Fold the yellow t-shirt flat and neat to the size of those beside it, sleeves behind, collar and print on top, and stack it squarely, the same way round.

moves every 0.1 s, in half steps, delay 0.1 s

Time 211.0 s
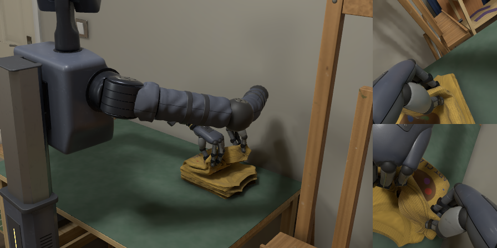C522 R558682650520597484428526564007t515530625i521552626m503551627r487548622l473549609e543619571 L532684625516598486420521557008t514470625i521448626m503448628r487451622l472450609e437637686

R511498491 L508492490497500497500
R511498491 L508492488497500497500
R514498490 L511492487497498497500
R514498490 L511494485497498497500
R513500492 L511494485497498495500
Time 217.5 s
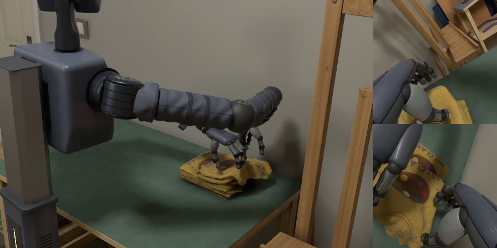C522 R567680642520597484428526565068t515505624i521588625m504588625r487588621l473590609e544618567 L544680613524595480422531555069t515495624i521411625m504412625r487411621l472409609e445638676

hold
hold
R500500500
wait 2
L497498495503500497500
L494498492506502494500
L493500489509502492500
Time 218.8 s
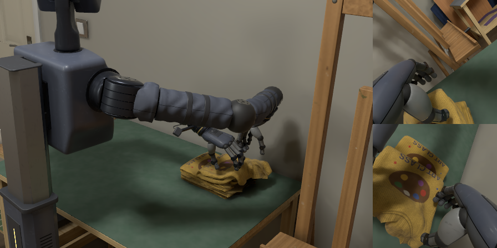C522 R568680642520597484428525565068t515505624i521588625m504588625r487588621l473590609e544618567 L542680609535594493427532560069t515495624i521411625m504412625r487411621l472409609e444641675

L491502482519502487500
L492502480520502485500
L492502480520502484500e498512487
L494504481520502484500
L494504481520502485500
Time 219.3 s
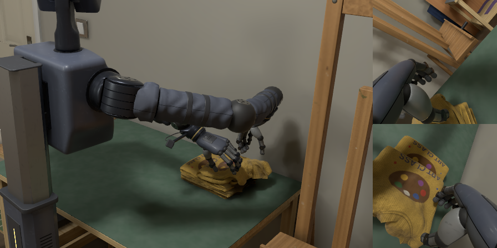C522 R568680642520597484428525565068t515505624i521588625m504588625r487588621l473590609e544618567 L540680604548588509432530567069t515495624i521411625m504412625r487411621l472409609e443644672

L493506483520502485500
L497506484520502484500
L497510484520502485500
L497514484520502485500
L496514486517502487500
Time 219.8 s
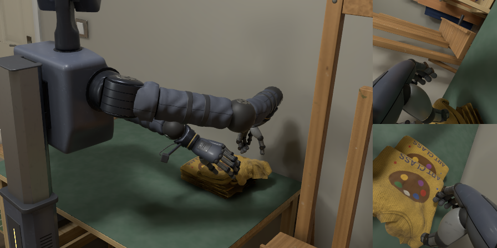C522 R568680642520597484428526565068t515505624i521588625m504588625r487588621l473590609e544618567 L539682600559577523438526574069t515495624i521411625m504412625r487411621l472409609e442650666

L497514489517500487500
L499516489515500488500
L501514490514502490500
L501512492511502491500e493520483
L500510494511500491500e487524481
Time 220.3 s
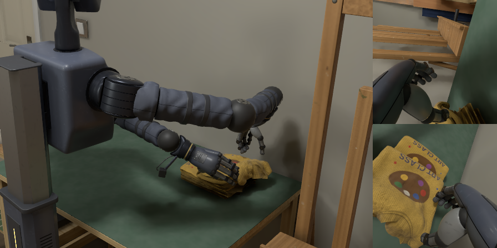C522 R568680642520597484428526565068t515505624i521588625m504588625r487588621l473590609e544618567 L539686597568565533441521578069t515495624i521411625m504412625r487411621l472409609e441655661

L499508496508500494500e489520484
L499502496
L498500499501500498500
hold
hold
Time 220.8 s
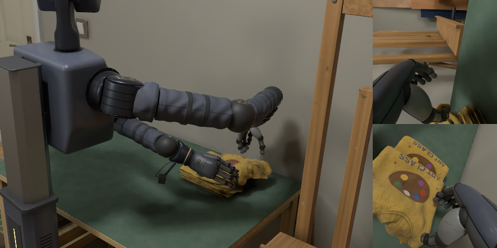C522 R568680642520597484428525565068t515505624i521588625m504588625r487588621l473590609e544618567 L539687597571561536442520579069t515495624i521411625m504412625r487411621l472410609e439658659

L500500500
R498498499
Re503498499 L500498500e504506501
Re503504499 Le507512504
Re503512499 Le510514508
Re503516499 Le510516508
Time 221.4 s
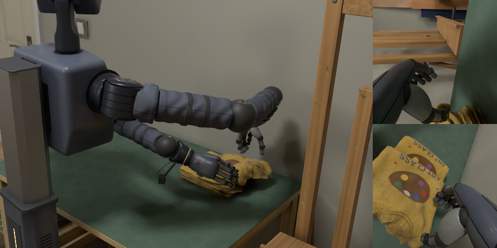C522 R567680642520597484428526565068t515505624i521588625m504588625r487588621l473590609e544619567 L539687597570561536442520579069t515495624i521411625m504412625r487411621l472410609e440660660

R500498500e503520499 Le510520508
Re503522499 Le512522508
Re503522499 Le514522509
Re502522501 Le513522506
Re502520501 Le511520506
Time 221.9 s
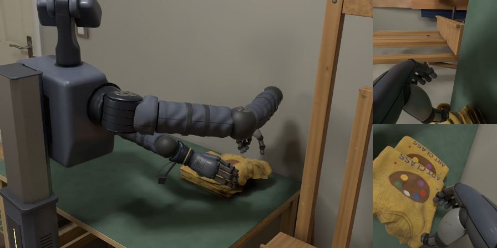C522 R568680642520597484428526565068t515505624i521588625m504588625r487588621l473590609e545625566 L540687597571561536442520579069t515495624i521411625m504412625r487411621l472410609e443666662

Re502520501 Le511520504
Re502518501 Le509518503
R500500500e501514503 L500500500e508514503
R500502500e499510502 Le506510502
Re500508500
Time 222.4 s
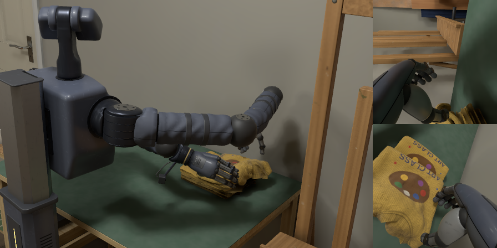C522 R568680642520597484428525565068t515505624i521588625m504588625r487588621l473590609e545629566 L540687597570561536442520579069t515495624i521411625m504412625r487411621l472410609e445670663

hold
hold
hold
Lt500498500i500503500m500501500r500501500l500501500
L503504499t500493500i500507500m500505500r500505500l500505500
L505506497l500505500
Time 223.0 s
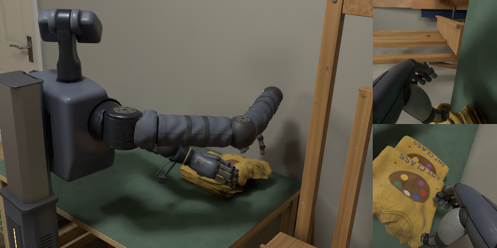C522 R568680642520597484428526565068t515505624i521588625m504588625r487588621l473590609e545630566 L540687597570561536442520579066t515494624i521413625m504412625r487412621l473411609e446670663

L505508497503502499500t500495500i500505500m500505500r500505500l500505500
L507510498t500496500m500501500r500503500
L509510499501500496500t500488499i500507500m500503500
L511512497501500496500t500497500i500502500m500501500
L511512497t500502500i500499500m500502500
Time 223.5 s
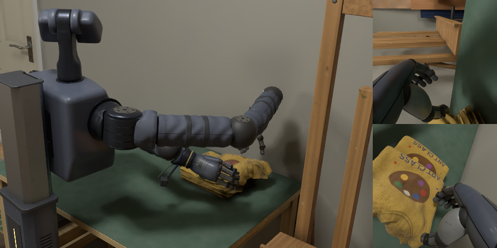C522 R568680642520597484428526565068t515505624i521588625m504588625r487588621l473590609e545630566 L542690596572559536443520580046t515481624i521423625m504419625r487418621l473417609e446671661

L511512497501502496500t500506501
L511514497
L513514498503502497500
L512512496
L512514496501502496500
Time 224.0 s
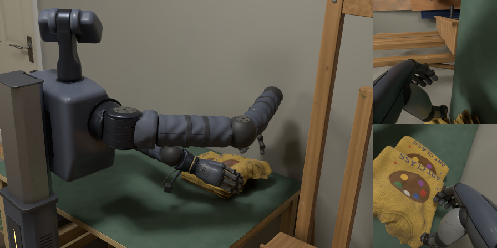C522 R568680642520597484428526565068t515505624i521588625m504588625r487588621l473590609e545630566 L546693595574557537445520581053t515487625i521420625m504419625r487418621l473417609e446672659

L511514497
L511512499501502498500
L509510499503502499500e505496497
L507508498503500497500e509490499
L507506498e508488501
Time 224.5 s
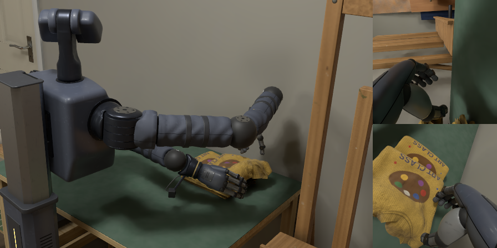C522 R568680642520597484428526565068t515505624i521588625m504588625r487588621l473590609e545630566 L549696595576555536446520582053t515487625i521420625m504419625r487418621l473417609e447672657

L505506497e508490501
hold
L502500501
hold
hold
Lt509507500i500492500m500507500r500507500l500507500
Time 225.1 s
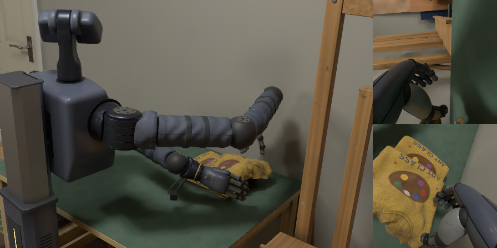C522 R568680642520597484428525565068t515505624i521588625m504588625r487588621l473590609e545630566 L550697594576554537446520582053t515487625i521419625m504420625r487418621l473417609e448670657

Lt518508499i499495501m499509502r499510502l498517501
Lt518506499i499495501m500517495r499517496l499517500
Lt517503498i500497501m501517494r500517495l500516499
Lt515501497i500496501m501517493r501517494l503515497
Lt514500497i500495501m501515492r502515493l504514496
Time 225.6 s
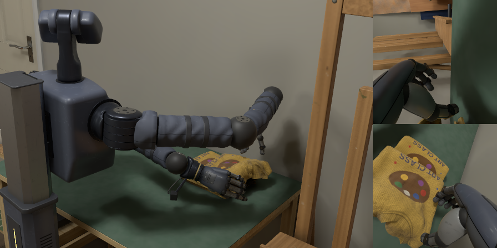C522 R568680642520597484428526565068t515505624i521588625m504588625r487588621l473590609e545630566 L550697594576554537446520582054t540495623i520411626m504441620r487441617l472440608e448670657

Lt514500496i500495500m501514490r502515492l505513495
Lt513500496i500494500m500514490r502514491l505513493
Lt513499496i500493499m500512489r502513490l505512493
Lt513499495i500494499m499511488r502512489l505511492
Lt512498494i500493498m501510487r502511488l505510491
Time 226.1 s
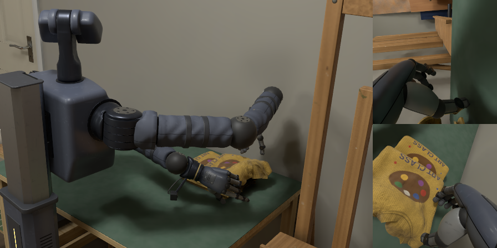C522 R568680642520597484428526565068t515505624i521588625m504588625r487588621l473590609e545630566 L550697594576554537446520582048t562494616i521401626m505463603r490463603l480461598e448670657

Lt512498494m501509487r501510488l505510490
L497500501i500496499m501507487r501508487l504508490
L495498503t505500497m500504490r501507487l504505492
L490494505502496501500t504501497i500499500m500501493r500504490l503502494e489512501
L484490510504494501500t504502496i500499500m500499494r500502492l503501495e486520498
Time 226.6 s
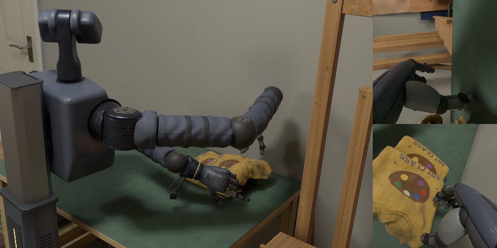C522 R568680642520597484428525565068t515505624i521588625m504588625r487588621l473590609e545630566 L549696595575554538445519582044t571492611i521395624m506473585r492476584l482473584e447671658

L482484511506492500500t505500497m500498495r499500493l502500495e489512501
L479480514506490500500t508498496m500498495r500499494l502500495e496502505
L478476516508490503500t509497495m500498495r499499495l502499496e499498508
L477478518508490503500t508497495m500498495r500498495l502499495e499496508
L477478518508490503500t508497494m500498495r499498495l502499495
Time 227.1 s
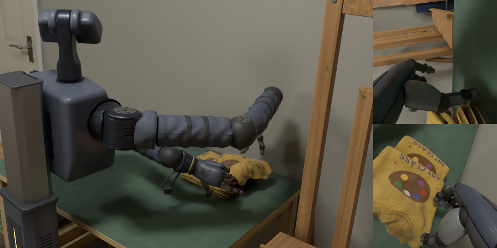C522 R568680642520597484428525565068t515505624i521588625m504588625r487588621l473590609e545630566 L543691599571552547438513578043t582491604i521395625m506470576r492475574l482473577e446672659

L476478515508490503500t508497494m500497496r499498495l502499495
L477478513508490503500t507497494m500497496r499497496l502499495
L479480514506490502500t506497494m500497496r499497496l502499495
L483482513506490502500t505498495m500497496r499497496l501499495
L486486510506492502500t504498496m500497496r499497496l501498495
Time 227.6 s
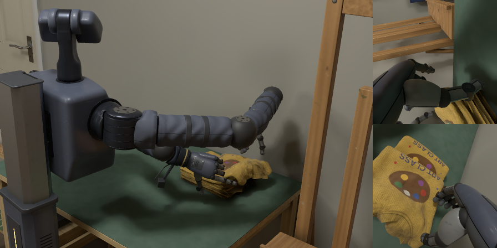C522 R568680642520597484428525565068t515505624i521588625m504588625r487588621l473590609e545630566 L536685604565550558431507572042t594486594i521395625m506464568r491470566l482472568e446671661

L487490506504496501500t503499497m500496496r499497496l501498496
L492494504502498501500t503499497m500496496r500497497l501498496
Lt503499497r500496497l501498496
Lt502499497r499496497l501498496
Lt502498497r499496497l500498496
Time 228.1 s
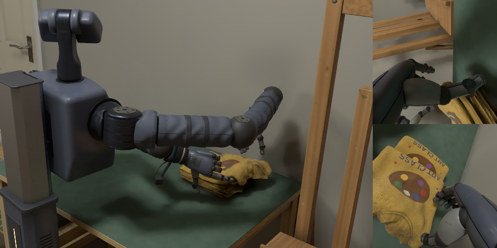C522 R568680642520597484428526565068t515505624i521588625m504588625r487588621l473590609e545630566 L535684605564550559430505571042t598485590i521395625m506460564r491465561l481469562e446671661

L500500500t501510501l500498496
Lt507524489l500497497
Lt506529485l500497497
Lt507521480l500497497
Lt507507481l500497497
